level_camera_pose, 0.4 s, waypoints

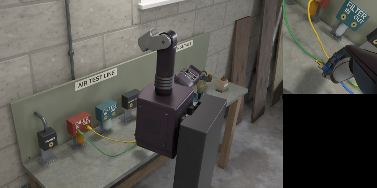R 25 1015 1318, -9 99 -13, -69 3 72, 11, tips 14 30 104, 17 53 106, 3 53 105, -11 48 103, -24 48 92. Base. Camera 1096, 2 48 88, 100 -3 0
R506754580491599487431503572011t500500500i500500500m500500500r500500500l500500500 B500500500

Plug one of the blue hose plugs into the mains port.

R491734572494597475448518584000t501517494i500489497m501496498r500499500
